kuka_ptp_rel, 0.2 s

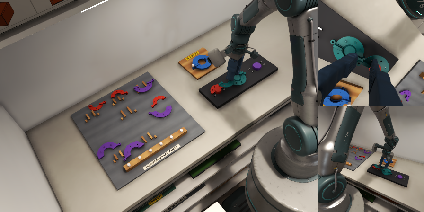R joints 20 25 118 15 45 -47, 454 -109 84, -5 21 -98, -26 94 21, 33. Torso joints 145. Base. Camera -142 602 1074, 54 -31 -78, -60 -79 -11

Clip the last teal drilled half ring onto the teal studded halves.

PTP_REL {A1 5.36, A2 1.98, A3 -3.10, A4 -1.21, A5 1.81, A6 -3.46}
GRIP(28.8)
